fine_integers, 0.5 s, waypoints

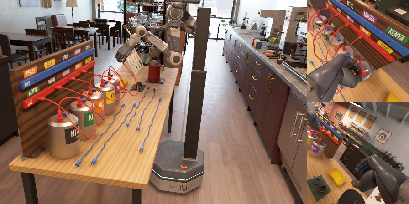R 295 -281 394, 36 30 -88, 79 41 46, 27, tips 15 26 124, 21 67 125, 4 68 126, -13 68 122, -27 70 110. L 438 282 341, 43 -50 -75, -41 -85 33, 10, tips 15 -37 123, 21 -62 125, 4 -62 125, -13 -62 120, -28 -58 110. Base. Camera -47 1989 734, 13 -92 -37, -99 -15 4
29475,-28116,39409,14744,24957,6872,2687,1549,2582,12431,2119,6748,12532,401,6790,12560,-1268,6827,12161,-2712,6963,10955,43819,28165,34097,25460,-4310,7443,1000,1526,-3687,12264,2111,-6152,12544,372,-6221,12490,-1266,-6208,12047,-2791,-5825,10951,0,0,0

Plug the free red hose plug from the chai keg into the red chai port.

29099,-27677,39605,14709,24916,6831,2673,1539,2592,12430,2089,6802,12585,404,6785,12562,-1253,6837,12209,-2783,6921,10948,43456,28604,34130,25411,-4295,7491,0,1732,-5545,11479,2026,-4763,12060,417,-5575,12212,-1267,-6192,12041,-2787,-5821,10953,-198,216,1
